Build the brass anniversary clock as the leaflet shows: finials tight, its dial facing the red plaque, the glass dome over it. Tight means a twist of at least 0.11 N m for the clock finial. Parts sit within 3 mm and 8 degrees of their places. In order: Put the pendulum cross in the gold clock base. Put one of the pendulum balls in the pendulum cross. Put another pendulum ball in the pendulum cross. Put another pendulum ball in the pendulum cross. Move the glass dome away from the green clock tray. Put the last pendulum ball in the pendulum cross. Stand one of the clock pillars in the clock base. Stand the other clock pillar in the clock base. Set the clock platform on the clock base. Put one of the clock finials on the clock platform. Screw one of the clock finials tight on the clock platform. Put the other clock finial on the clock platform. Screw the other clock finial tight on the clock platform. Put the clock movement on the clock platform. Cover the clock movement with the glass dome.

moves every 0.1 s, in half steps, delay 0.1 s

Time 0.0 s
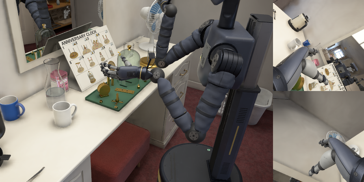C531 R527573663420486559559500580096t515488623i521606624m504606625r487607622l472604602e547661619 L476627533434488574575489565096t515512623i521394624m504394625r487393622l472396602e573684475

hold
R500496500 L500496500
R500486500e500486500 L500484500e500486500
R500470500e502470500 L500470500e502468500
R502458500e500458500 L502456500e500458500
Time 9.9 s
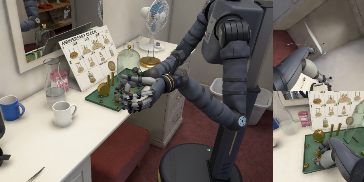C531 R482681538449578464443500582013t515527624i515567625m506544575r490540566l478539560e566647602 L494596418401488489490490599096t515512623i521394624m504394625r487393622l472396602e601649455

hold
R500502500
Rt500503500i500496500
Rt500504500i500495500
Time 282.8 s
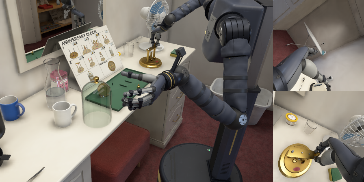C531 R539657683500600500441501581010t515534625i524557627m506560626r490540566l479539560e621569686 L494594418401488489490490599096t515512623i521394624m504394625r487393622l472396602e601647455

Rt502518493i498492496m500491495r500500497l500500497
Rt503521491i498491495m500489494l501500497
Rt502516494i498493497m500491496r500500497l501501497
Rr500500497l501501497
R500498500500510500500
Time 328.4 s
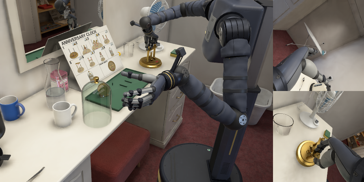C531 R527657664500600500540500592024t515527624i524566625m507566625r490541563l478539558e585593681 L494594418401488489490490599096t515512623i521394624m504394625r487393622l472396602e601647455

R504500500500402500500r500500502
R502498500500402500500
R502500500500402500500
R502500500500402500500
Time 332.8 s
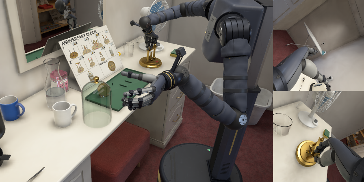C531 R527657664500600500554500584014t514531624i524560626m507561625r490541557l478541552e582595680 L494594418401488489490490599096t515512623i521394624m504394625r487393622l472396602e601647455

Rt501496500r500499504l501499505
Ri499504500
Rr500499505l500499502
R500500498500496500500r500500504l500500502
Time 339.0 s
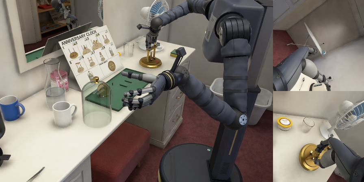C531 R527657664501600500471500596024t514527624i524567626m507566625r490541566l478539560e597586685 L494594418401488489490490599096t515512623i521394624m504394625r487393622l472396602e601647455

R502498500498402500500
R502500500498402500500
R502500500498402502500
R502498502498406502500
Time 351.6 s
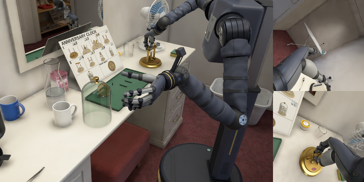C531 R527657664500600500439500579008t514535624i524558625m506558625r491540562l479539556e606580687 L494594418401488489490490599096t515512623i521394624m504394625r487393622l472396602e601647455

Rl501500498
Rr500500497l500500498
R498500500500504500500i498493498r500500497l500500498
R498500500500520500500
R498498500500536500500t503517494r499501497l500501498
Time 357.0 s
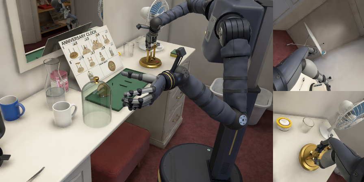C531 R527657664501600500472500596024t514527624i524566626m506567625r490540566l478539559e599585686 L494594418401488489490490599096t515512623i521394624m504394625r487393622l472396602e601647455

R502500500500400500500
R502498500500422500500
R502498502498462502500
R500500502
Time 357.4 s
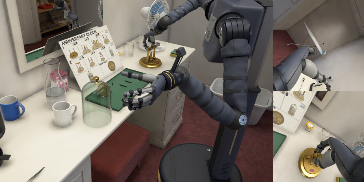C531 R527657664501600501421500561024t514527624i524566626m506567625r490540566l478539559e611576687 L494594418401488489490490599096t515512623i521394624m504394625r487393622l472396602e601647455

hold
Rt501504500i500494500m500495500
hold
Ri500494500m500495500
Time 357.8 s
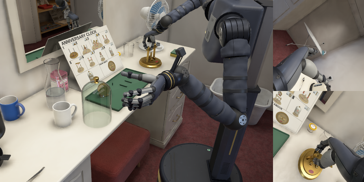C531 R527657664500600500421500561020t515529624i524564626m506564625r490540566l478539559e611576687 L494594418401488489490490599096t515512623i521394624m504394625r487393622l472396602e601647455

Rt500503501i500493500m500495500
Rt500503501i500494500m500495500
Rt500504500i500498499m500495500
Rt500502500
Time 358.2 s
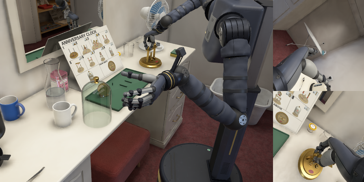C531 R527657664500600500421500561012t515532625i524558627m507559626r490540566l478539559e611576687 L494594418401488489490490599096t515512623i521394624m504394625r487393622l472396602e601647455

Rt501511496i498492497m499495497r500500499
Rt502519493i497487496m499492495r500500497l501500497
Rt502520493i497486496m499491495
R500500498500522500500r500500497
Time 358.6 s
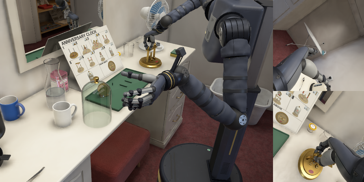C531 R527657664500600500421500561008t515534624i524557626m506557625r490540564l479539558e611576687 L494594418401488489490490599096t515512623i521394624m504394625r487393622l472396602e601647455

R500500498500562500500r500500497l501500498
R500500498500588500500l500500498
R498500500500598498500t504521492i497487495m500491496r500500497l500500498e417550489
R498500500500600498500t507523491i497486495m500489495r500500497l500500498
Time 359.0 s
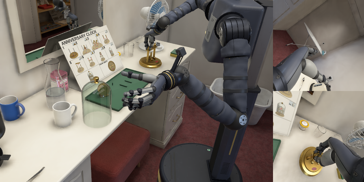C531 R527657664500600499457501590007t511535624i524556626m506558625r491540561l479539555e599585686 L494594418401488489490490599096t515512623i521394624m504394625r487393622l472396602e601647455

R500498500502600498500t509525490i497486494m500487494l500501498
R502498500502600498500t512525490i497488495m499486493r499501498l500501498
R502498500500600500500t515524490m499485492
R502498498500578500500t517524490m498483491r500501499l500501499
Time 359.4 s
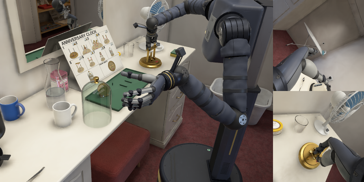C531 R526657664500600500530500595003t506537622i524551625m506559626r490540558l479540552e584594681 L494594418401488489490490599096t515512623i521394624m504394625r487393622l472396602e601647455

R504498500500538498500
Rt518523491i497493496m499480490r500501499l500501499
hold
Rt519523490m500484492r499501499
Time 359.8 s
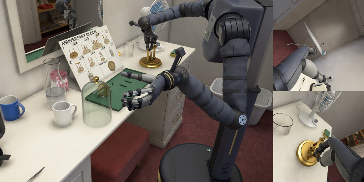C531 R526657664500600500554500584003t507538622i523550624m509561626r490541557l478541551e581596680 L494594418401488489490490599096t515512623i521394624m504394625r487393622l472396602e601647455

R502500500t520524489i498494497m493478488r500501499
Rt506522490i499492497m494479489r500502499
R498496496t496516493m497491496
hold
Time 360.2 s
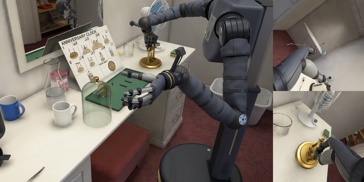C531 R527658665501600500554500584000t522545621i524553625m507550622r490543556l478542551e582596680 L494594418401488489491490599096t515512623i521394624m504394625r487393622l472396602e601647455

R495496492t497516493 L501502494
Rt499516493i495486494m499492496
hold
Rt500514493i495485494
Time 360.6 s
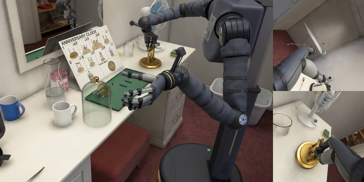C531 R527657664501600500554500584000t518548620i525554626m505552623r490543556l478542551e581596680 L494594418401488489490490599096t515512623i521394624m504394625r487393622l472396602e601647455

Rt500509496i497489496m501494497r500499501l500500501
R499498494t499495501i499500499m501503500r500499502l501499504 L498502500
Rt498482504i499510500m501513502r500498505l501498507
Rt497479504i500512500m501515502r500498509l500498504 L500500498
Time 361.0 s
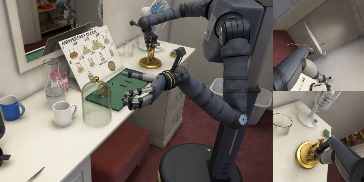C531 R527657664501600500554500584000t518547620i524557626m506555624r490542558l479540555e581596680 L494594418401488489490490599096t515512623i521394624m504394625r487393622l472396602e601647455

Rt496477504i500510500
Rt495480503l500500502
Rt497490501m500505501
Rt500499500
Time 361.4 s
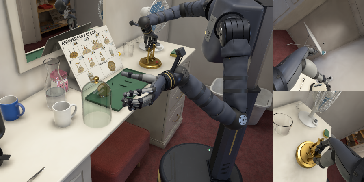C531 R526657663500600500554500584027t515524625i524567626m507565625r490540566l478539558e581596679 L494594417401488489490489599096t515512623i521394624m504394625r487393622l472396602e601647455

Rt500504500l500500501
Rm500505501
R500486502e501482506
R502468502e497460510
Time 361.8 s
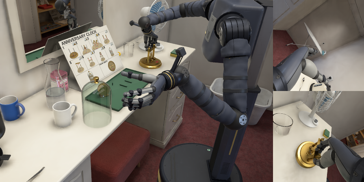C531 R527657663500600500554500584025t515526625i524567626m506565625r490540566l478540559e581594680 L494594418401488489490490599096t515512623i521394624m504394625r487393622l472396602e601647455

R495452492500498502500m500502501e485446507
R484444475500496502500t500499500i500501500m500499500e470444499
R473448458502486502500t500491500i500509500m500507500e460452493
R465460445504472504500t500483499i500518499m500515499e457468486
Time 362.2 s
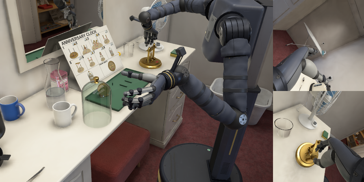C531 R524645659499600500549500587030t514524625i524569626m506570626r490540566l478540559e576583680 L494594418401488489490490599096t515512623i521394624m504394625r487393622l472396602e601647455

R461472438504464504500t501476500i500524500m500523500e455480482
R463478441501464506500t500479500i500520500m500520500e463494483
R467484445501464506500t500487500m500512500e467496483
R468490449501464508500e473496486
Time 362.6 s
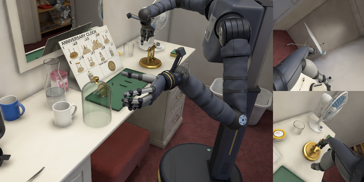C531 R515640646494600502524500597080t515499625i524594626m506594626r490540566l478540559e567581676 L494594418401488489490490599096t515512623i521394624m504394625r487393622l472396602e601647455

R468492451501464508500
R470496451499462508500
R472498453499462508500
R472500455499464508500
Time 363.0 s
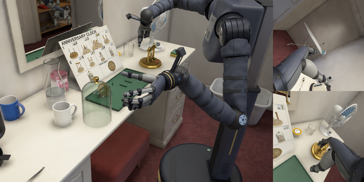C531 R509639637489599500500500600082t515498625i524595626m506595626r490540566l478540559e562581673 L494594418401488489490490599096t515512623i521394624m504394625r487393622l472396602e601647455

R471502457499464508500
R473504458497464508500
R475506458497464508500
R475506460497464508500
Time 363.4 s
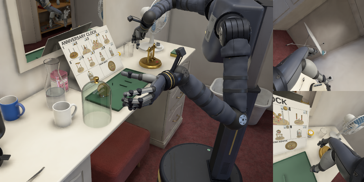C531 R502640626484598495470500595082t515498625i524595626m506595626r490540566l478540559e560581672 L494594418401488489490490599096t515512623i521394624m504394625r487393622l472396602e601647455

R473508462498464506500e494494498
R473508462496464506500
R473508462495464508500
R477512462495462508500
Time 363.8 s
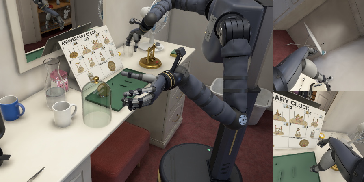C531 R497641618482598488448500585082t515498625i524595626m506595626r490540566l478540559e559581671 L494594418401488489490490599096t515512623i521394624m504394625r487393622l472396602e601647455

R477512462496462506500
R475512464494464505500
R473512464494464505500
R473514464494464505500
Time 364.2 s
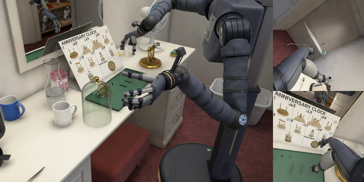C531 R491644610482596480426501567082t515498625i524595626m506595626r490540566l478540559e559583671 L494594418401488489490490599096t515512623i521394624m504394625r487393622l472396602e601647455

R473514464494464505500e498498500
R475514464494464505500
R473514464492464503500
R473516464492464503500
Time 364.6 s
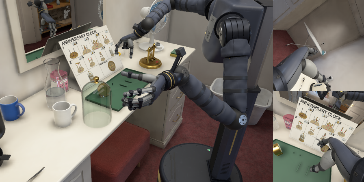C531 R485647600487594470409500542082t515498625i524595626m506595626r490540566l478540559e558583670 L494594418401488489490490599096t515512623i521394624m504394625r487393622l472396602e601647455

R473516462492464503500
R473518462492464503500
R471518461492464501500
R469518459492464501500
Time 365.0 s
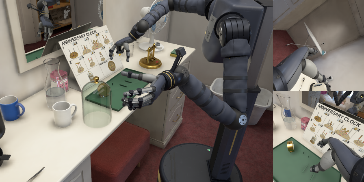C531 R479651592495592462401501515082t515498625i524595626m506595626r490540566l478540559e555585667 L494594418401488489490490599096t515512623i521394624m504394625r487393622l472396602e601647455

R470518457492464501500e465490469
R470520455492464499500
R468518457494466499500
R467518459494468499500e462500457
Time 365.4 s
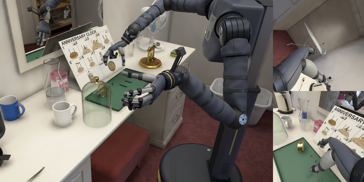C531 R473656582506590457401501488082t515498625i524595626m506595626r490540566l478540559e546582659 L494594418401488489490490599096t515512623i521394624m504394625r487393622l472396602e601646455

R466518457494468499500e468528455
R464520453494468499500
R464520451494468499500
R466520451494470499500
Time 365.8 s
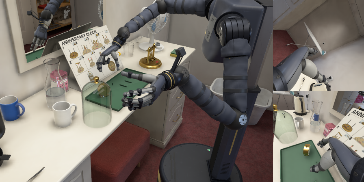C531 R466659573516588456405501468082t515498625i524595626m506595626r490540566l478540559e539591648 L494594418401488489490490599096t515512623i521394624m504394625r487393622l472396602e601647455

R470518451494476499500
R474514456496486500500
R479512466500494500500
hold
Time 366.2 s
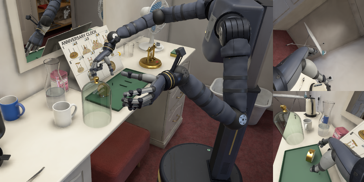C531 R459663562524587456412501453082t515498625i524595626m506595626r490540566l478540559e535600635 L494594418401488489490490599096t515512623i521394624m504394625r487393622l472396602e601647455

R498502498
R500500502500500502500
hold
hold
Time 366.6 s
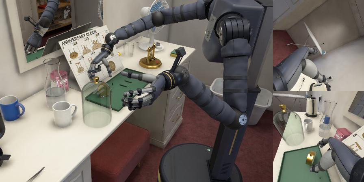C531 R459663562523587456412500453082t515498625i524595626m506595626r490540566l478540559e535600634 L494594418401488489490490599096t515512623i521394624m504394625r487393622l472396602e601647455

R502514494
R507530489
R509542483
R509544483498500500500
